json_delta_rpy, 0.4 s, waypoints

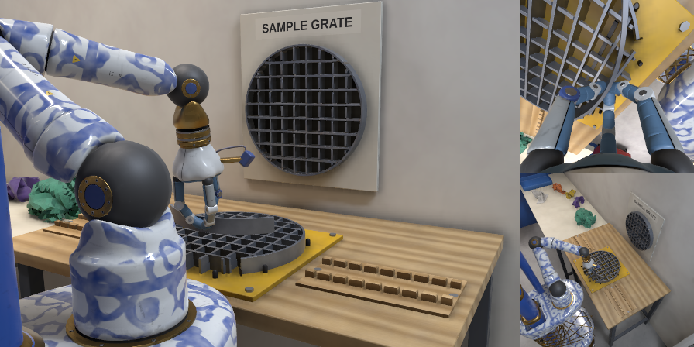R 359 108 97, 15 1 -99, -99 1 -15, 1, tips 0 -10 146, 6 6 144, -5 6 144. Base. Camera -377 -450 354, 85 50 -18, 51 -86 -2

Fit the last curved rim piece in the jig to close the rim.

{"arm": {"position": {"x": -57.2, "y": 39.3, "z": -19.8}, "rotation": {"roll": -0.1, "pitch": 1.8, "yaw": -0.5}, "grip": 0.05, "thumb": {"thumb_x": 0.0, "thumb_y": 16.5, "thumb_z": -9.4}, "index": {"index_x": -16.9, "index_y": -12.6, "index_z": -13.4}, "middle": {"middle_x": 16.6, "middle_y": -13.6, "middle_z": -13.6}}, "base": {"forward": -0.1, "left": -0.5, "turn_left": 0.0}}
